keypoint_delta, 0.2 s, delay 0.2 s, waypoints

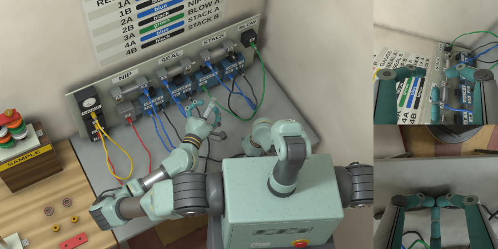R 222 1755 904, -13 98 13, -99 -14 6, 5, tips 0 -11 131, 9 5 132, -9 5 132. L 71 1445 941, 38 -1 92, 64 72 -26, 42, tips 0 29 133, 25 -14 133, -25 -15 132. Base. Camera 1761, -1 86 51, 100 1 0

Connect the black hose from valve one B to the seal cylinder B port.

R500501499538506499463496503t500481501i517510501m484509501 L500500500497497500503504499t500500500i500499500m499499500 B500501500
